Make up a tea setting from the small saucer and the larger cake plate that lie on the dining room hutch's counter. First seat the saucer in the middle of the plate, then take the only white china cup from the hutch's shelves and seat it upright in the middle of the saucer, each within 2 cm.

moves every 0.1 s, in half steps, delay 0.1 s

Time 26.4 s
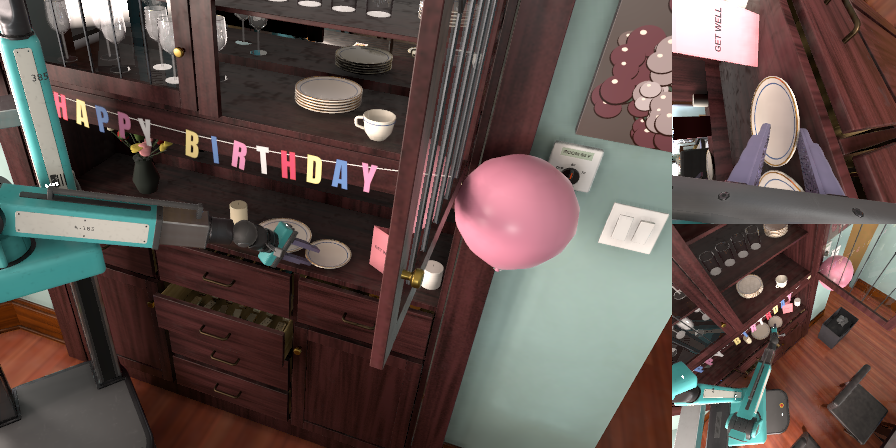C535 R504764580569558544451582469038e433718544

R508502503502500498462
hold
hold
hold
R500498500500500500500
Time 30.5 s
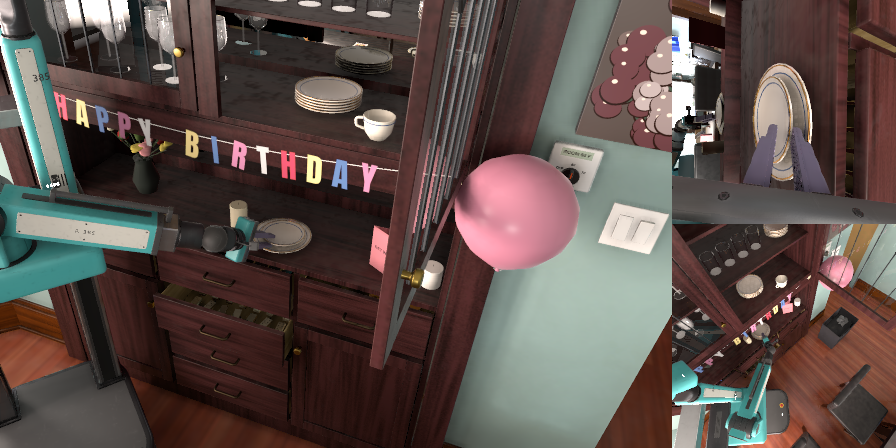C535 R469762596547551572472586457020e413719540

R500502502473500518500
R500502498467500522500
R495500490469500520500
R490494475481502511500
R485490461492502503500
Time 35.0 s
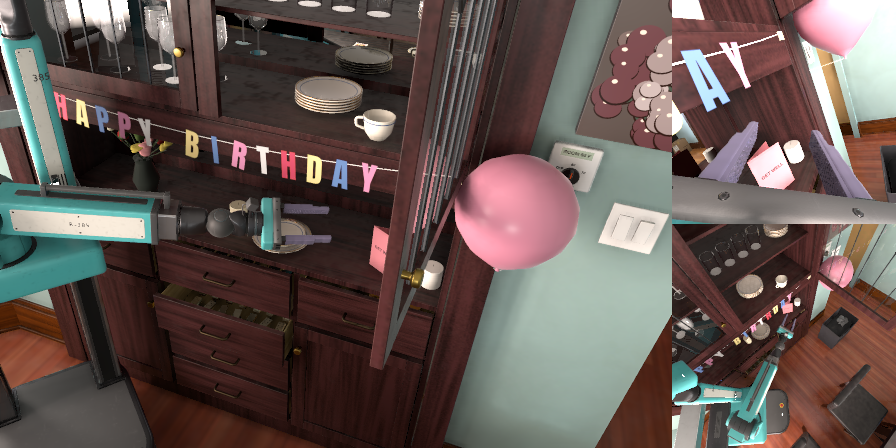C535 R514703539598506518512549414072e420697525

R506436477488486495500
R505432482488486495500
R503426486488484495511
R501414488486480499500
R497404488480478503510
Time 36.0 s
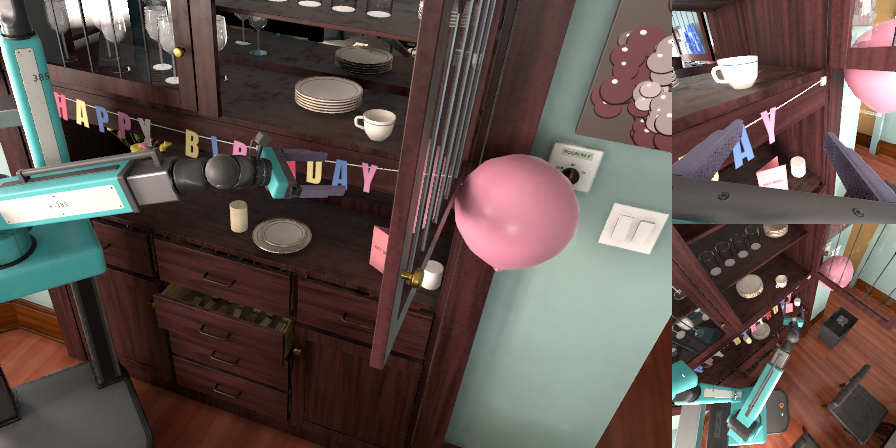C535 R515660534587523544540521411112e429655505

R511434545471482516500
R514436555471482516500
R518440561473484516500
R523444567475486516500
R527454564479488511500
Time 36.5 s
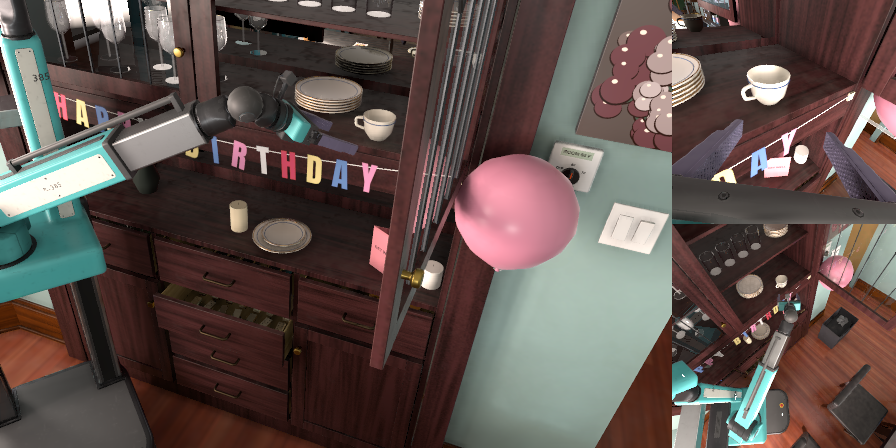C535 R519643548574548548552505415112e443624513

R528468552486490507500
R523484537492494505500
R513494517
hold
hold
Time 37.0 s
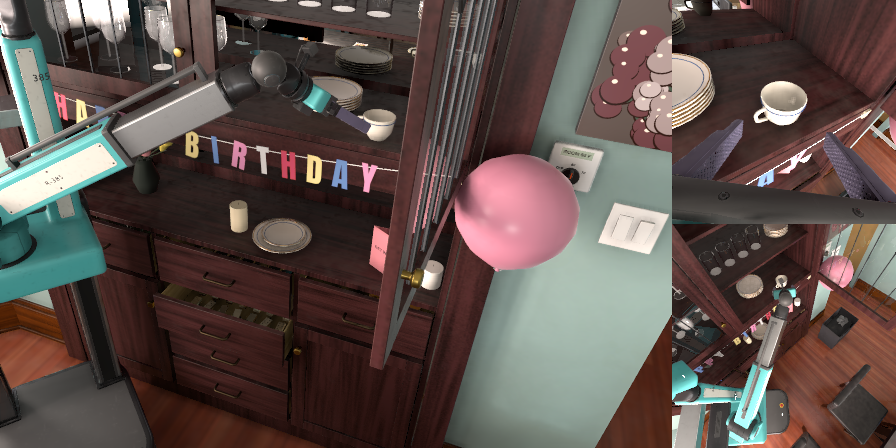C535 R524638558568556547557500418112e455610524

hold
hold
R519508513
R538518527500502500500
R557528542
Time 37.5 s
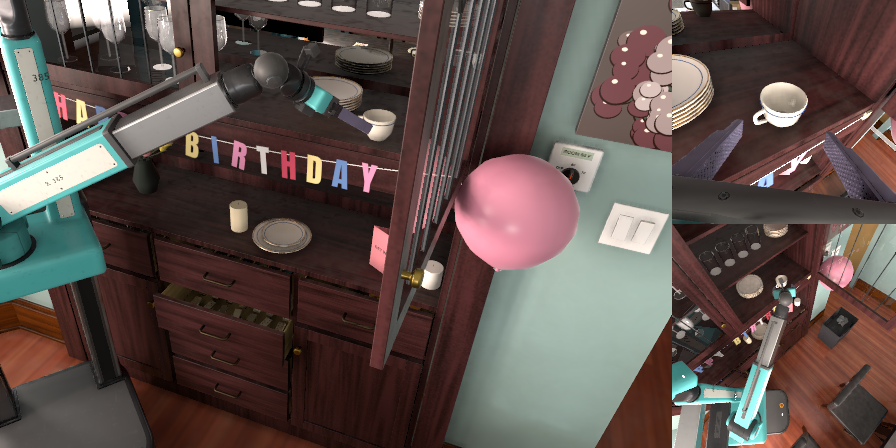C535 R527639560568556547557500418112e456611524

R566532550500504500500
R564530550
R555526542
R547522535502502498500
R538518527
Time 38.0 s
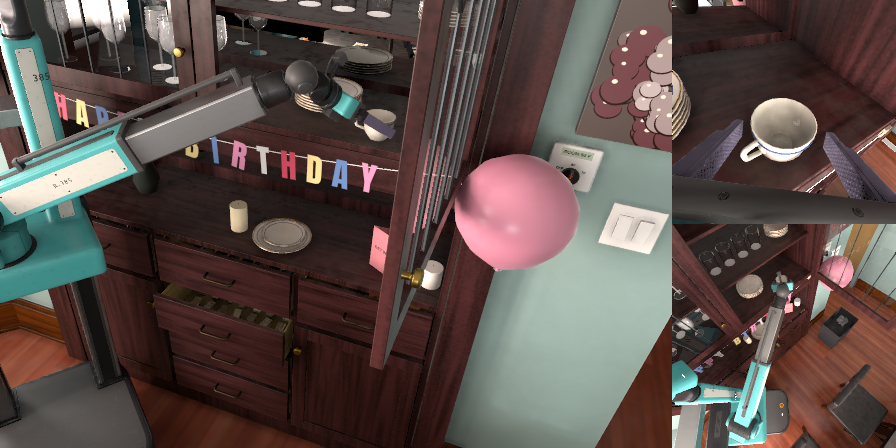C535 R543646572569556545555500416112e470616536

R527514520500502500500
R519508515
R509504507
hold
R500500500
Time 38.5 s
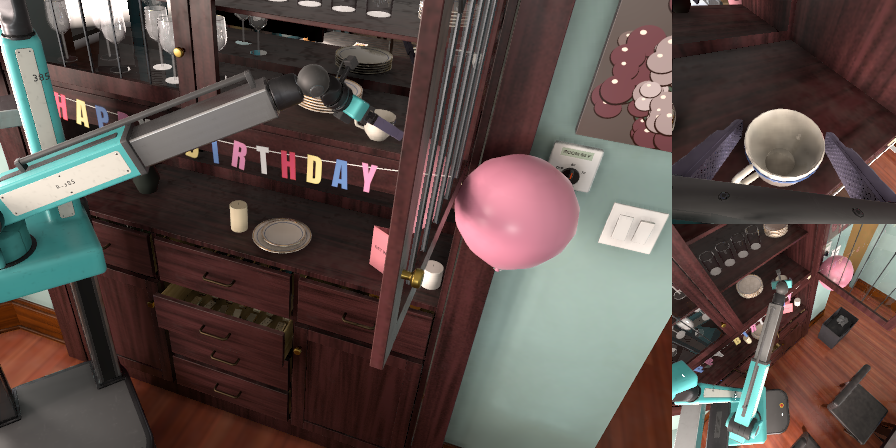C535 R548649576570556544554500416112e476619541

hold
R500500500500500500460
R500500500500500500460
R500498500500500500460
hold
R500500500500500500460
R500500498500500500490
R498498498500500500490
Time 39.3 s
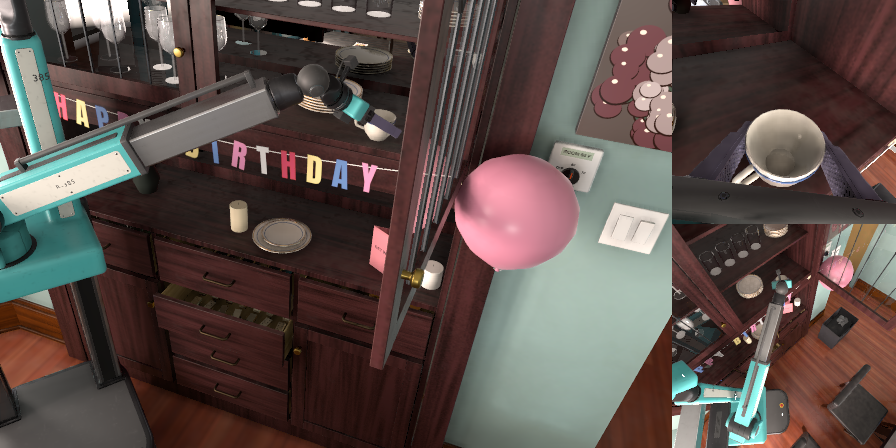C535 R548649576570556545554500416083e476619541

R491488493500500500490
R481476487
R471474480
R467482480
R479492487
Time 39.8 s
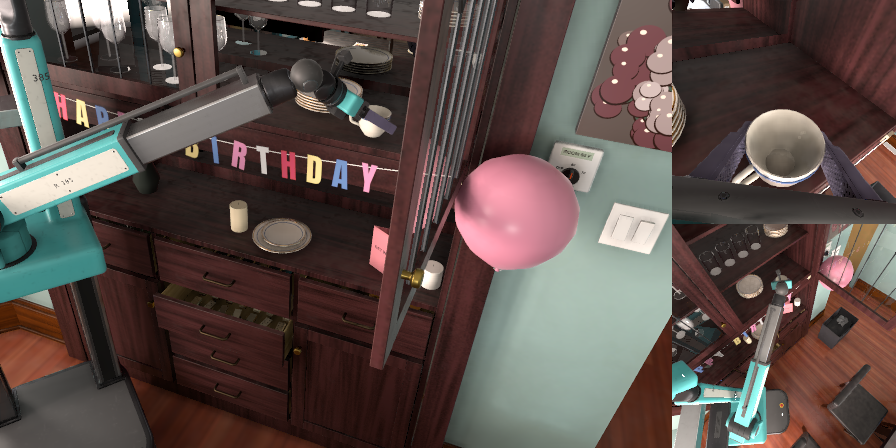C535 R544645573570556544554500416083e473616539

R494498494
hold
hold
hold
hold
R483498483500498500500
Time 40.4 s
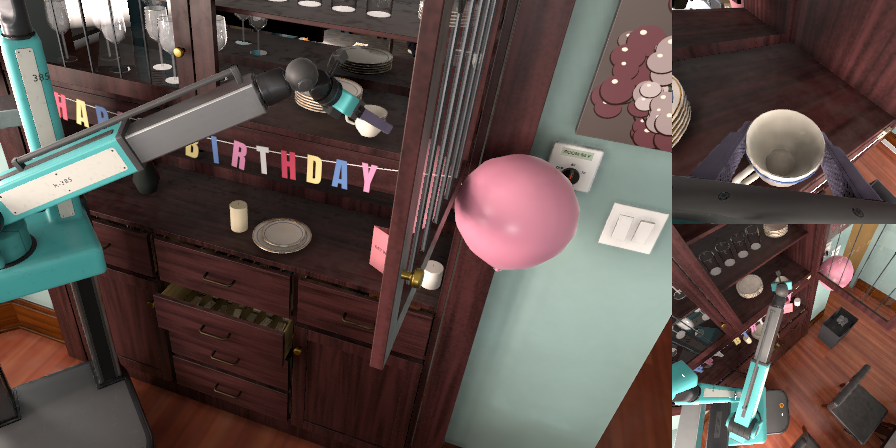C535 R542645572570556545554500416083e470616537

R463496464500496500500
R446494444500492500500
R437496430500488500500
R432506422500484500500
R428516421500482502500
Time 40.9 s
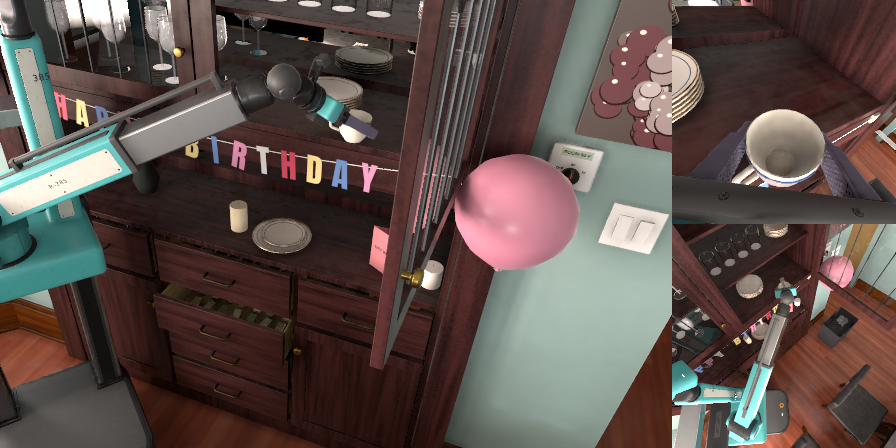C535 R530644559567556549560500420083e462616526

R429528427500482502500
R429542435500482500500
R434562450500484500500
R440578466500484502500
R447590484500486502500
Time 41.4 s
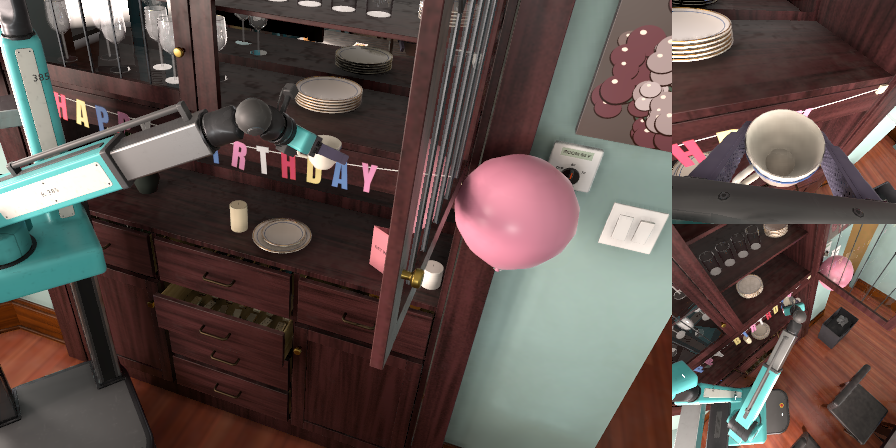C535 R511656543558555560572500430083e448625504

R454598495498488500500
R458600507498488500500
R463600513500490502500
R465600516500492502500
R467600520500492500500
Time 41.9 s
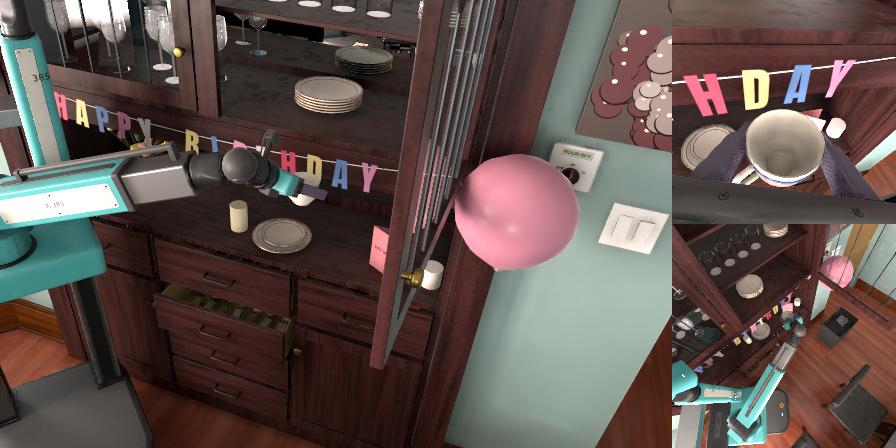C535 R499682543551556565579500438083e440648500

R468600524498490500500
R470600526498490500500
R470600528500492502500
R468598530500492502500
R470596536500490500500
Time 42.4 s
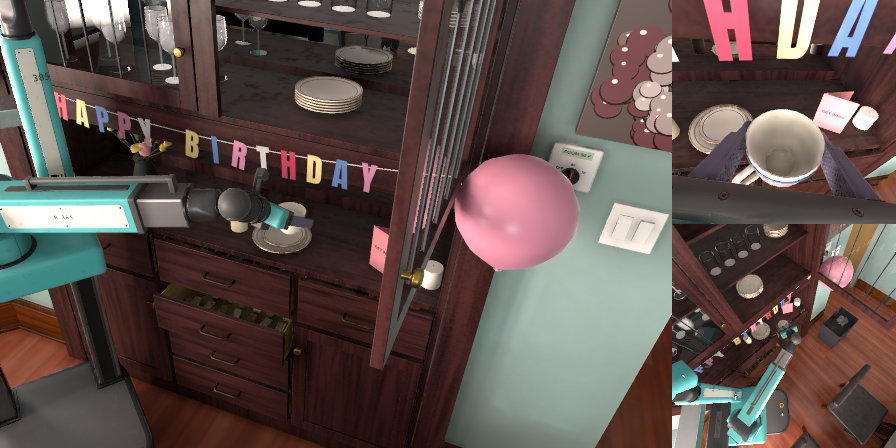C535 R491710550546556569583500445083e435671503

R471594540498490500500
R471592548498492500500
R472586558500492500500
R477578568500492500500
R479570576498494502500
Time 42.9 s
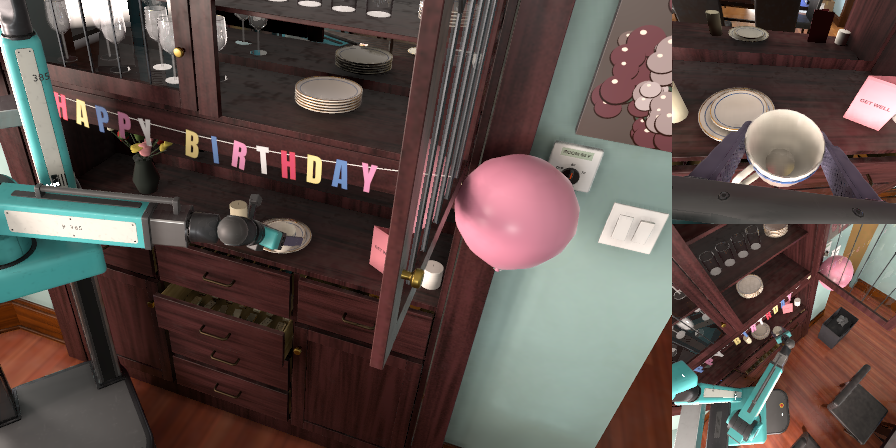C535 R484734564540555573588500452083e431692511

R482560587500494502500
R487548595500494500500
R491538599
R491532601500496500500
R495524603
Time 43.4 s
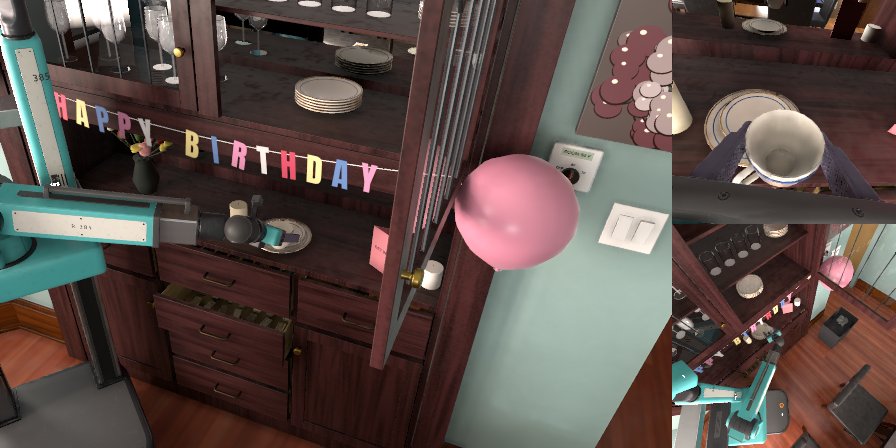C535 R480749589537556574590500456083e430705530

R499520600
R500518588
R501516574
R504516554500498500500
R506514536
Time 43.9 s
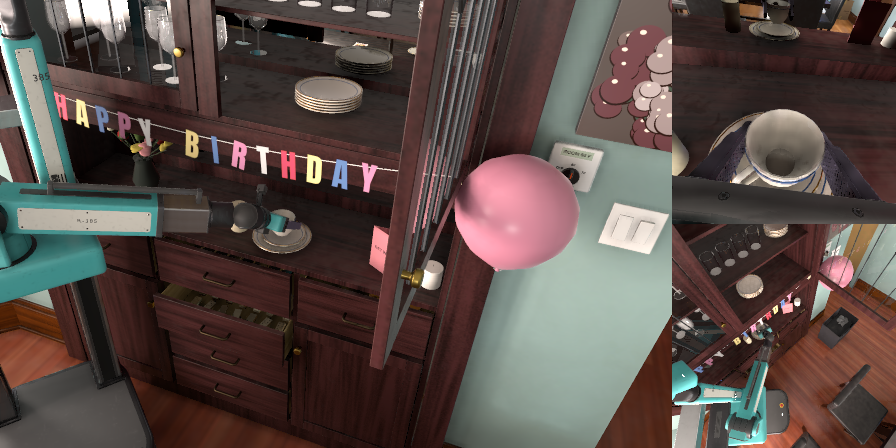C535 R480754613536556575590500457083e432710551

R503508518
hold
R500500498
hold
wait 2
R500510498
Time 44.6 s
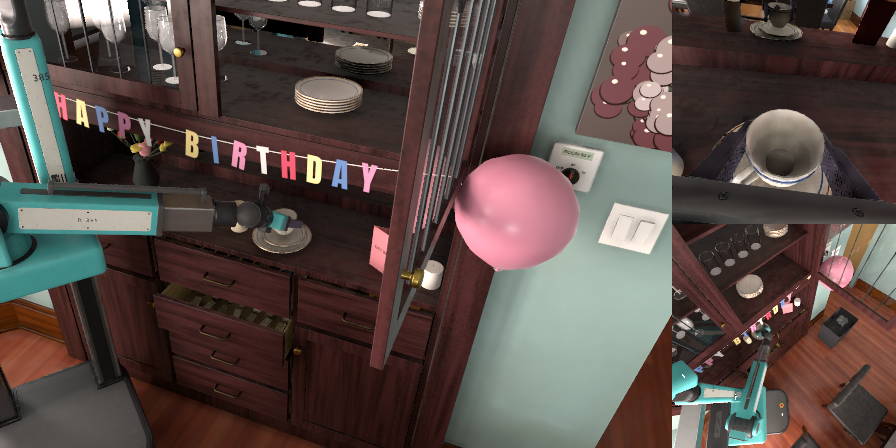C535 R481756616535556575590500457083e433712555

R500522500
R500524500
R500516500500500500529
hold
hold
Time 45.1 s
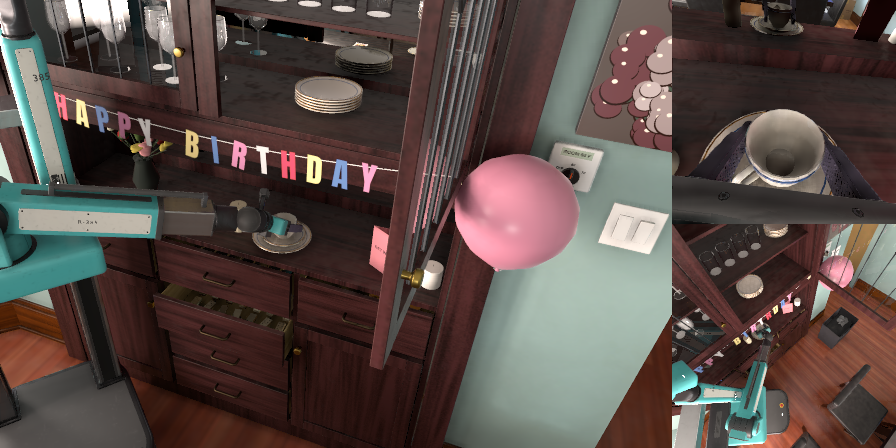C535 R481760616536556575590500457083e433716555

R500504500
hold
hold
hold
hold
R493492482
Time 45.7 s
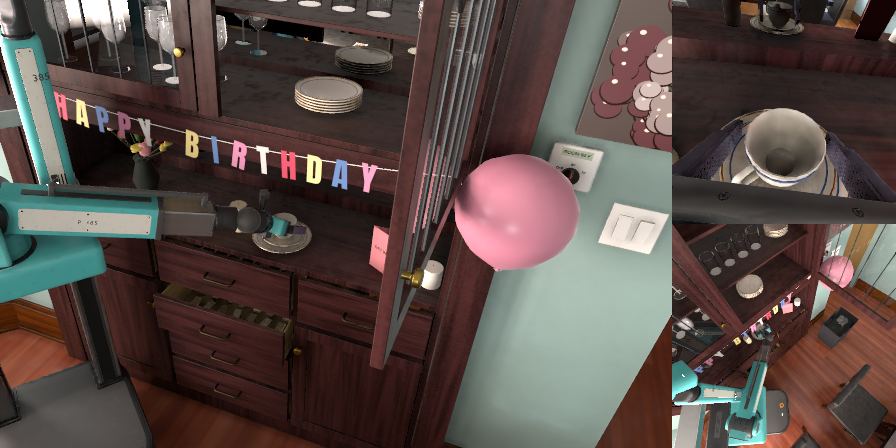C535 R481761616535556575590500457112e433716555

R483484463
R472476442
R467474428
R462476418
R460480415
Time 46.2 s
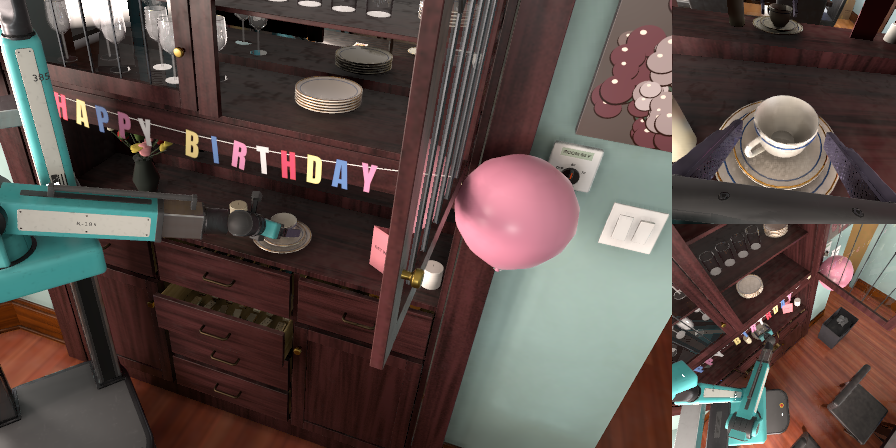C535 R476756605536556575590500457112e427712545

R462484418
R467486428
R474490444
R481494459
R490498479
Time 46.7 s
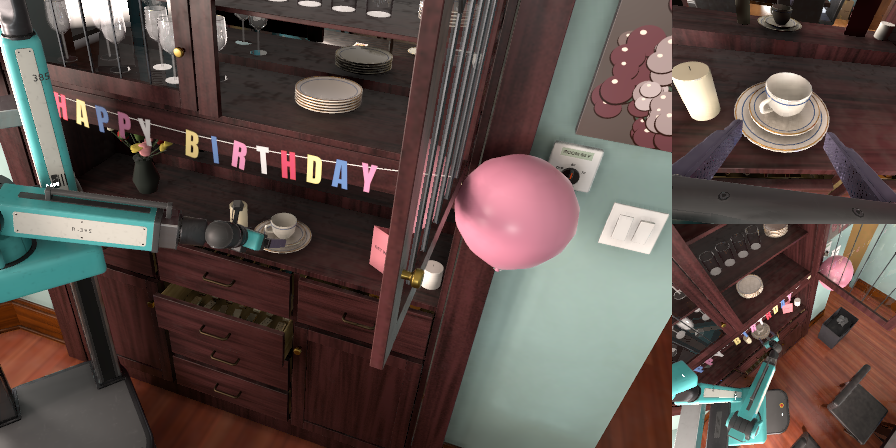C535 R466752585536556575590500457112e417708529

hold
hold
hold
hold
hold
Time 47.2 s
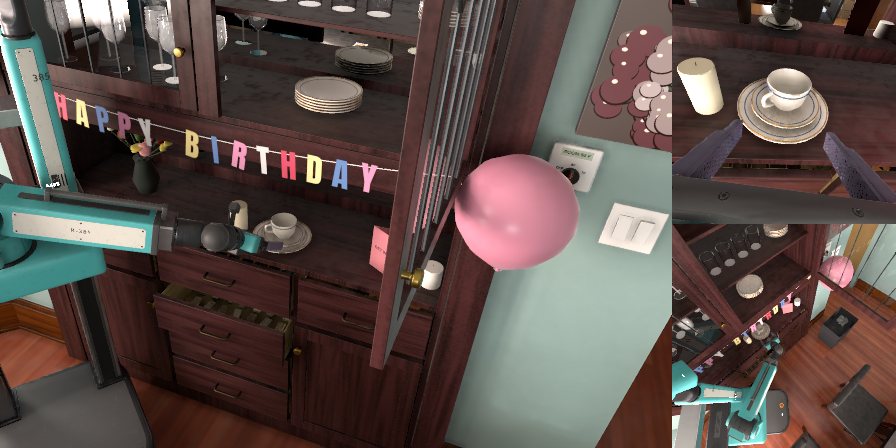C535 R465752582535556575590500457112e416708526

hold
hold
hold
hold
hold
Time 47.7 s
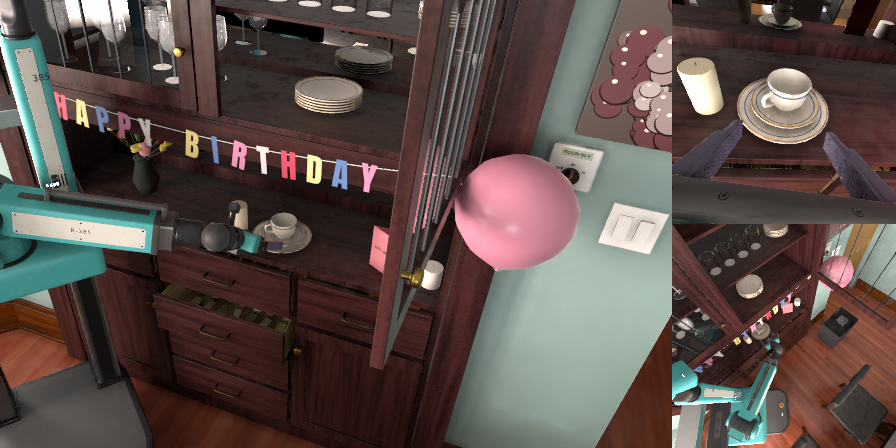C535 R465752582535556575590500457112e416708526

done
